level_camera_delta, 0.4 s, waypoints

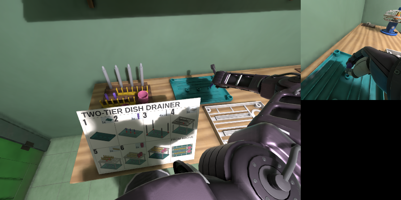R 413 488 536, -11 82 57, 98 0 18, 9, tips 12 28 104, 20 48 105, 5 50 105, -9 36 47, -18 35 43. Base. Camera 565, 0 78 62, 100 0 0

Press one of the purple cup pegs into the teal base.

R499509502491500496491t501517494i498490496m499492496r500499501l501499501 B500500500
